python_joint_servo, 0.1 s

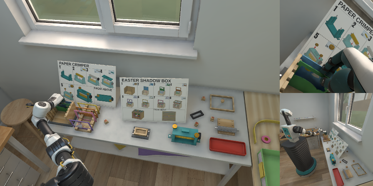R joints 50 1 37 -49 -58 73, 694 -354 119, 18 -22 -96, 53 -80 28, 1, tips 14 40 125, 24 56 126, 6 57 126, -10 44 56, -22 42 51. Torso joints 348. Base. Camera -317 -238 1202, 50 -39 -78, -68 -73 -7
arm.servo_j([0.876, 0.022, 0.643, -0.851, -1.016, 1.268])
arm.gripper.move(0.001)
arm.move_thumb(0.014, 0.040, 0.125)
arm.move_index(0.024, 0.056, 0.126)
arm.move_middle(0.006, 0.057, 0.126)
arm.move_ring(-0.010, 0.044, 0.056)
arm.move_little(-0.022, 0.042, 0.051)
torso.move(0.348)
base.move(0.000, 0.000, 0.000)

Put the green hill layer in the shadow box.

arm.servo_j([0.864, 0.017, 0.723, -0.825, -1.064, 1.213])
arm.gripper.move(0.014)
arm.move_thumb(0.014, 0.032, 0.125)
arm.move_index(0.024, 0.063, 0.125)
arm.move_middle(0.006, 0.063, 0.125)
arm.move_ring(-0.010, 0.041, 0.059)
arm.move_little(-0.022, 0.041, 0.054)
